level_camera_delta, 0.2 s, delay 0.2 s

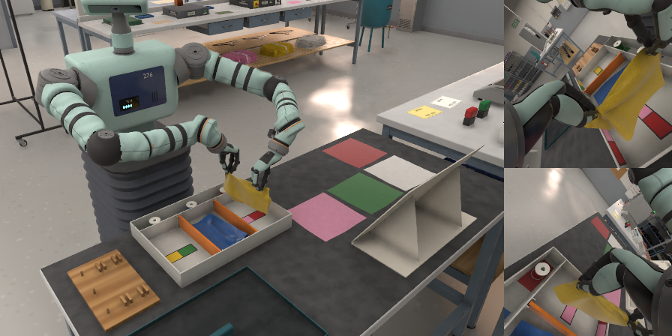R -75 694 1198, 0 100 0, 77 0 64, 0, tips 13 31 105, 16 41 105, 4 39 104. L 26 692 1094, 0 100 0, 77 0 64, 0, tips 13 -36 103, 16 -47 104, 4 -46 104. Base. Camera 856, 0 50 87, 100 0 0

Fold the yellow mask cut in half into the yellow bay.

R500500500500500500500t502520492i500487494m500496498 L500500500t502487495i500510496m500503499 B499413500
